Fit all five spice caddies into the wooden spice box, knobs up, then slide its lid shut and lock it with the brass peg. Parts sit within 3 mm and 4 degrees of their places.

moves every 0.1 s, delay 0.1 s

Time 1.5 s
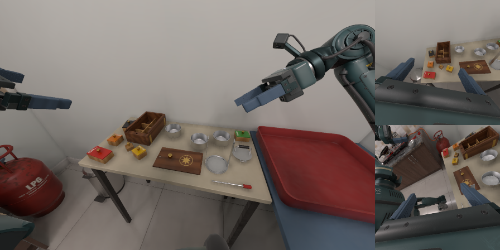C534 R532534323418557500522531592110e610552276 L421522318506550587588538472110e376519212 E511534

hold
B503502504
B511508513
B522516526
B532524538
B539530548
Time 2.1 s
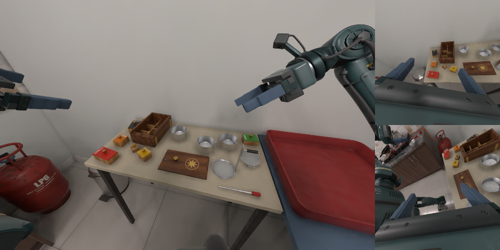C534 R532533323418557500522531592110e611552273 L421522317506550587588538472110e377519212 E511534

B543533554
B545535557
B544535555
B540531550
B533525542
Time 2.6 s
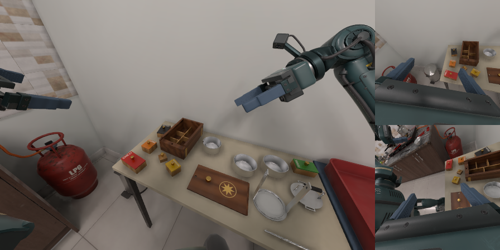C534 R532534323418557500522532592110e612552271 L421523317506550587588538472110e377519212 E511534

B525519531
B515511519
hold
hold
hold
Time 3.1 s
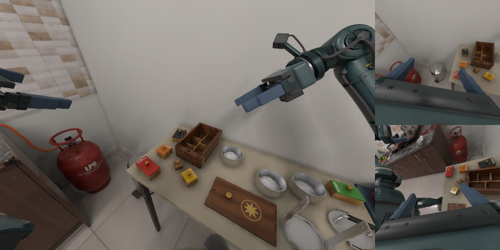C534 R532534323418557500522531592110e610552276 L421523318506550587588538472110e376519212 E511534

hold
hold
hold
hold
E487500
E462501
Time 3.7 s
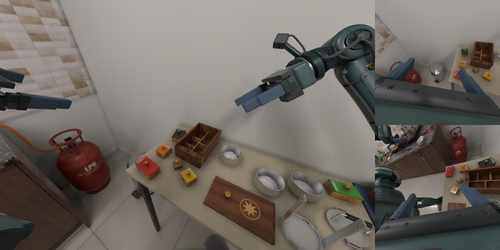C534 R532534323418557500522531592110e610552276 L421522318506550587588538472110e376519212 E511534

E428503
E395504
E372505
E361505
E365505
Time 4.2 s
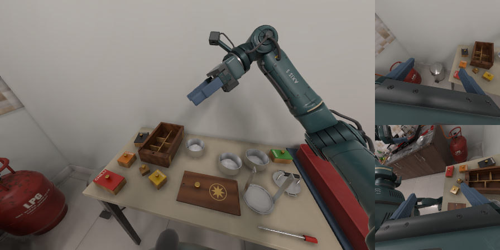C535 R494533328424557469486531594110e583552314 L393522282473550582592538507110e390519167 E489535

E383505
E414504
E450502
hold
hold
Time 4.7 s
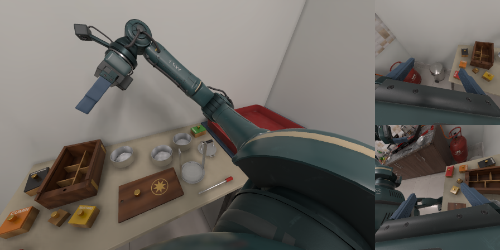C536 R439533309453557433437531571110e522551346 L380522215432550554573538556110e440518118 E456536

hold
hold
hold
hold
R506505508501500500460
R513511517502501500460
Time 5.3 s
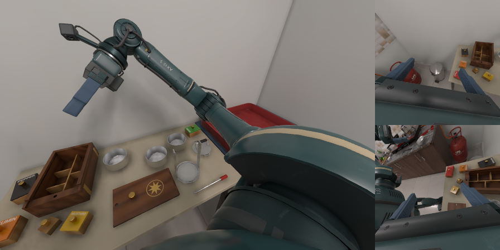C536 R437533308455557431435531569109e519551347 L380522212431550552572538558110e444518116 E454536

R522518527504502500460
R527523534505502500465
R530526538506502499500
R531527539506502499500
R531527539506502499500
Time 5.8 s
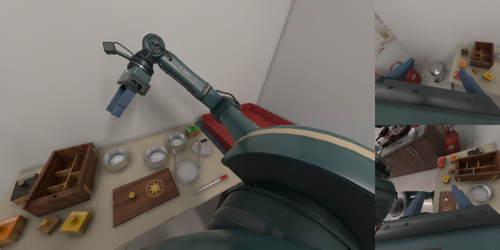C536 R450544324453563438437526574064e533555348 L380522212431550552572538558110e444518116 E454536

R530526539505502499500
R530526540506501499500
R531527540506502499500
R531527540506502499500
R530526539506502500500
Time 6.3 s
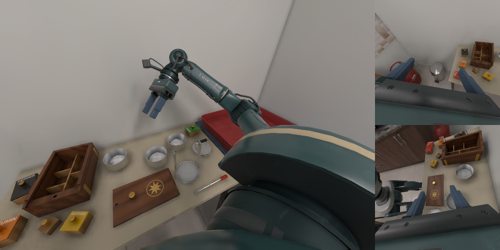C536 R467558345451569446440519578060e551557346 L380522212431550552572538558110e444518116 E454536

R530526539506502500500
R531526540506502499500
R531526540506502499500
R530527540506502499500
R531527540506502499500
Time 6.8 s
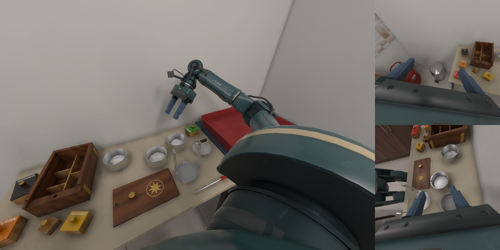C536 R483572367450574456443510582060e562557343 L380522212431550552572538558110e443518116 E454536

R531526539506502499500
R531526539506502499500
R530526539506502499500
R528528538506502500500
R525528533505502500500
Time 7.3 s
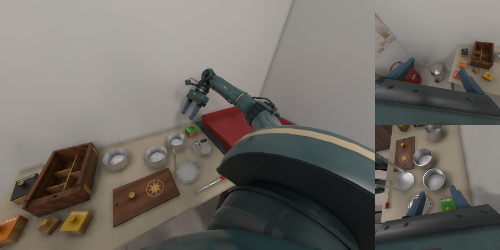C536 R500586388450579465446503584060e564557342 L380522212431550552572538558110e443518116 E454536

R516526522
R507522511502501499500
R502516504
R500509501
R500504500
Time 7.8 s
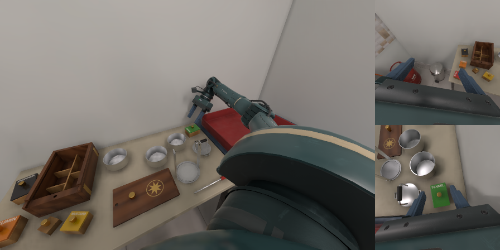C536 R506598396449581470448499585060e561559343 L380522212431550552572538558110e443518116 E454536

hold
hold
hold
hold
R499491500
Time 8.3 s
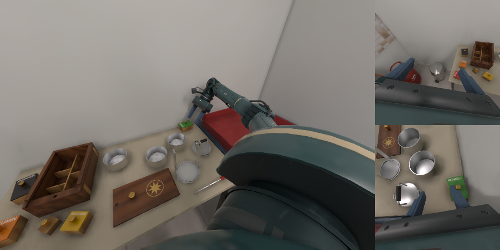C536 R506598396449581470448499585060e561559342 L380522212431550552572538558110e444518116 E454536

R499484500500502500500
R500483501500508500500
R499488502500514500500
R499490502500517499500
R498491503500518499500
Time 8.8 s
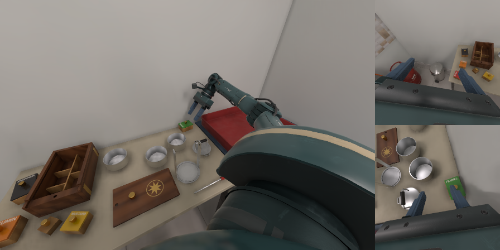C536 R505592396446581477460499592060e565557341 L380522212431550552572538558110e443518116 E454536

R497493504500519500500
R496496505500519500500
R495499506500519499500
R494501506500519499500
R495502506499519499500
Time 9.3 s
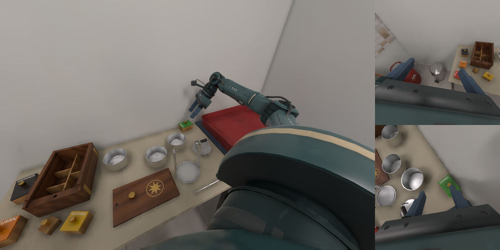C536 R503590399443582497494500600060e574554338 L380522212431550552572538558110e443518116 E454536

R495502506499519499500
R495501506500519500500
R495501506500519500500
R496501506499519499500
R496502506499519499500
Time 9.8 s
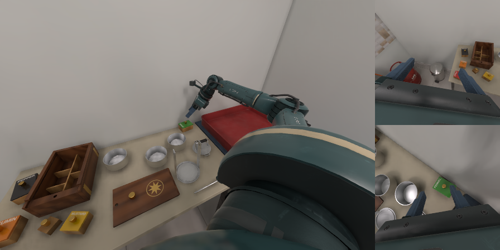C536 R501590402446582516529501596060e578551335 L380522212431550552572538558110e443518117 E454536

R496501506500519499500
R496501506500519499500
R496501505500519499500
R496502505499519499500
R496502505499519500500
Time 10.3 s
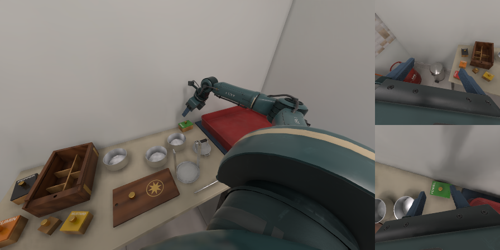C536 R499591405456584533560501580060e578551336 L380522212431550552572538558110e444518116 E454536

R496502505500519500500
R497503505500518499500
R497506505499517499500
R498513503499512499500
R499517501500506500500
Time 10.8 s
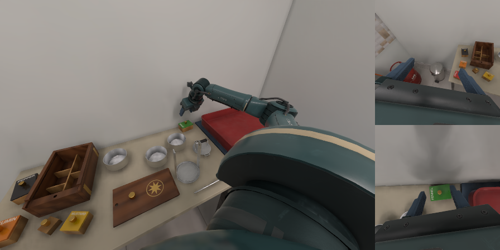C536 R497593408469584544582501557060e574555338 L380522212431550552572538558110e444518116 E454536

R500515500
R500509500500501500500
R500504500
hold
hold
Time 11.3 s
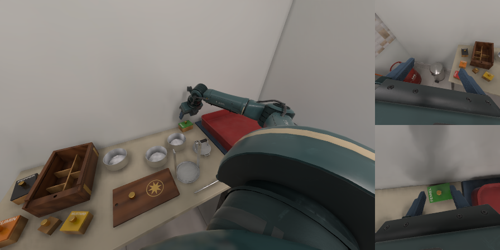C536 R497598408471584545584501554060e573557338 L380522212431550552572538558110e443518116 E454536

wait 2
R499509501500500500474
R499518503501500500469
R498523502
R499520501
R500515501
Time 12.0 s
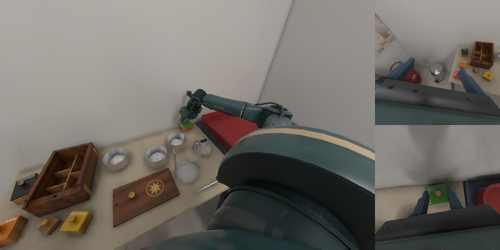C536 R496606408471584546584500554037e572558338 L380522212431550552572538558110e443518116 E454536

R500511501
R500506500
hold
hold
R500500500500500500471
hold
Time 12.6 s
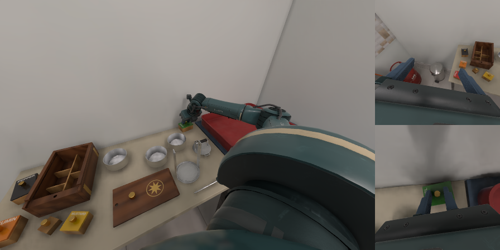C536 R496610409471584546584500554029e572560337 L380522212431550552572538558110e443518116 E454536

hold
hold
hold
hold
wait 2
R500492500
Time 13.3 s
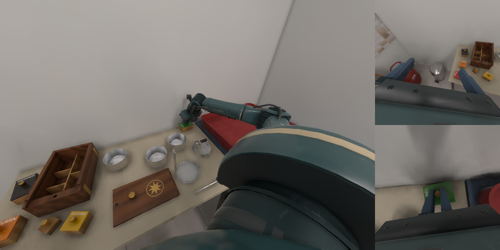C536 R496610409471584546584500554014e572560337 L380522212431550552572538558110e443518116 E454536

R500483500
R500472500
R500465498
R503459492500503500500
R506459484500506500500
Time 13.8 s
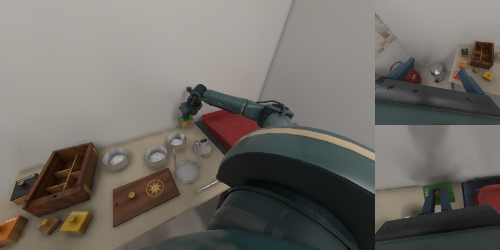C536 R496597408471584546585500553014e572557338 L380522212431550552572538558110e444518116 E454536

R509465473500511500500
R511473465500514500500
R512481464500514500500
R511485469500512500500
R508490478500508500500
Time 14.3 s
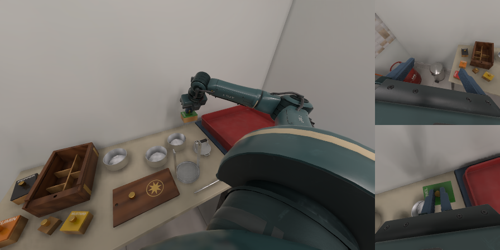C536 R502582392481584551594500534014e580548335 L380522212431550552572538558110e443518116 E454536

R504495487500505500500
R502498494
hold
hold
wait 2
B501502502
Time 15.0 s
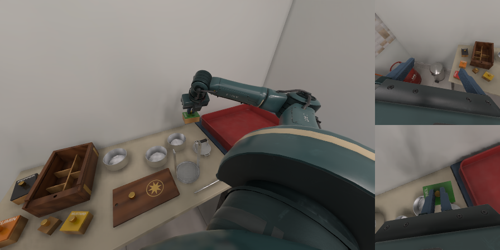C536 R503579387484584553596500528014e582546333 L380522212431550552572538558110e444518116 E454536

B502505505
R499500500 B504509507
B505512510
B506515512
B507517514
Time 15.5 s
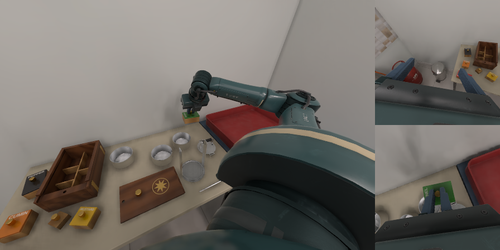C536 R503580387484584552596500528014e583546333 L380522212431550552572538558110e444518117 E454536

B509520516
B510522519
B511525521
B511527523
B512529525
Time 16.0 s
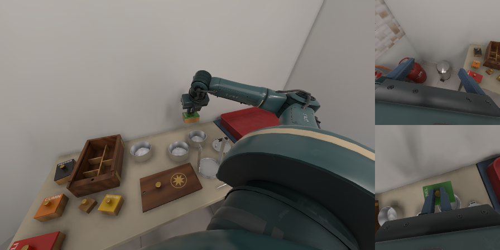C536 R503580387484584552596500528014e584546333 L380522212431550552572538558110e444518117 E454536

B513531526
B514533527
B515535529
B515537531
B515538532
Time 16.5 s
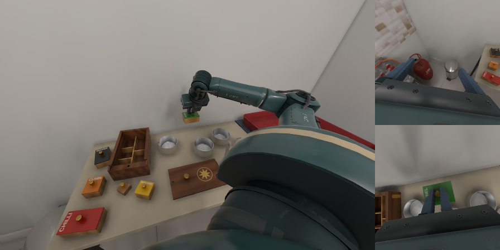C536 R503579387484584552596500528014e585546333 L380522212431550552572538558110e444518118 E454536

B516539532
B516539533
B517541534
B517541535
B517541534
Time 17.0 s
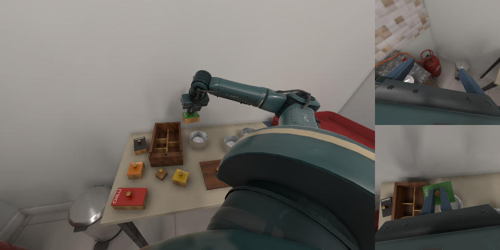C536 R503579387484584552596500528014e585546333 L380522212431550552572538558110e444518118 E454536

B517541535
B517541534
B517541534
B516540533
B516539533
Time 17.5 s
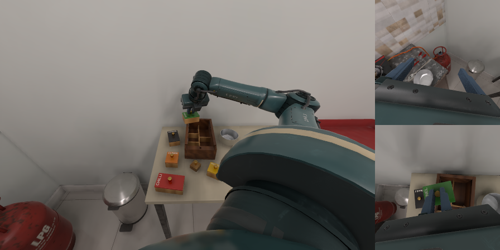C536 R503580387484584552596500528014e585546333 L380522212431550552572538558110e444518118 E454536

B516538532
B515537531
B515535529
B514533528
B513531526
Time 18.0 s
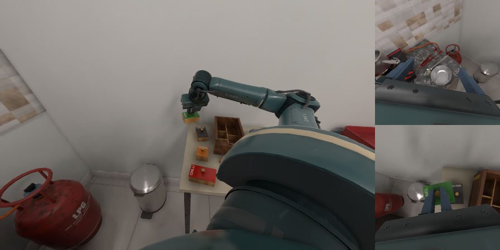C536 R503579388484584553596500528014e585546334 L380522212431550552572538558110e444518118 E454536

B512530525
B512527523
B511525521
B510522519
B508520517
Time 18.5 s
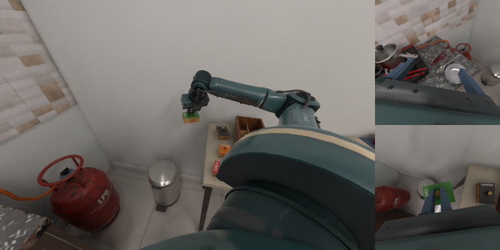C536 R503580387484584552596500528014e584546333 L380522212431550552572538558110e444518117 E454536

B507518515
B506515512
B506512510
B504509508
B503506505
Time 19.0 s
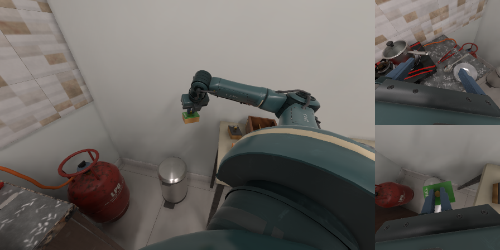C536 R503579387484584553596500528014e583546333 L380522212431550552572538558110e444518117 E454536

hold
hold
hold
hold
hold
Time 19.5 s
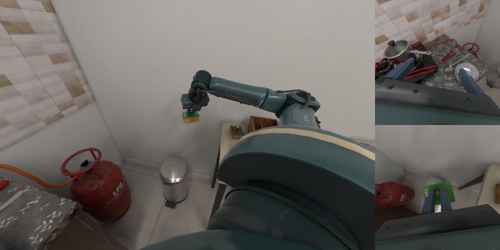C536 R503579387484584553596500528014e582546334 L380522212431550552572538558110e443518116 E454536

E497499
E479495
E450488
E424481
E413478
E427481
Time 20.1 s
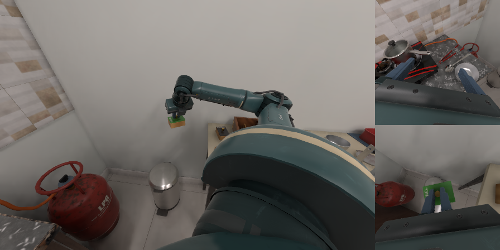C534 R477580386476584549590500543014e564547345 L384523193423550541561538569110e462519109 E445534

E455489
hold
hold
hold
hold
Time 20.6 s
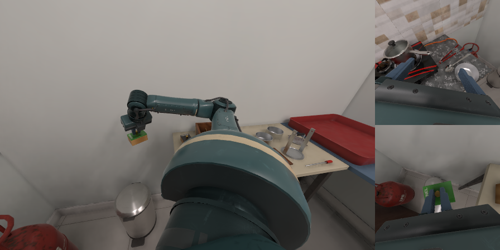C530 R438582375464584542576500564014e532548357 L396524164416550520542538582110e493521103 E430530

hold
hold
R505500503500504500500
R511500507500508500500
R518500512500512500500
R523500515500516500500
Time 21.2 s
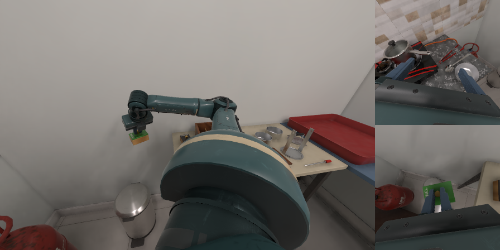C530 R441582377467584544581501559014e533547357 L397524164416550520542538582110e493521103 E430530

R525501516500518500500
R526501516500519500500
R526500517500519500500
R526500517500519500500
R526501516500519500500
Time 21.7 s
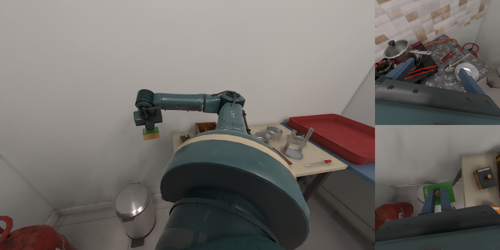C530 R454582385484584552596501528014e538541355 L397524164416550520542538582110e493521103 E430530

R526501515500518500500
R527501516500518500500
R527500516500519500500
R526500516500519500500
R526501515500519500500
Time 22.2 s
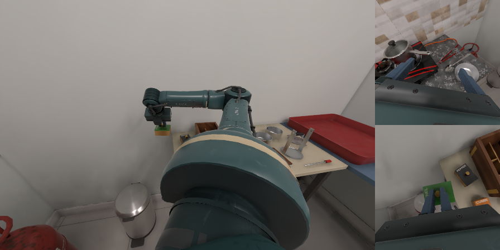C530 R468583394502584554600501494014e542537354 L397524164416550520542538582110e493521103 E430530

R526501514500518500500
R526501515500518500500
R526501515500519500500
R526501514500519499500
R526500514500519499500
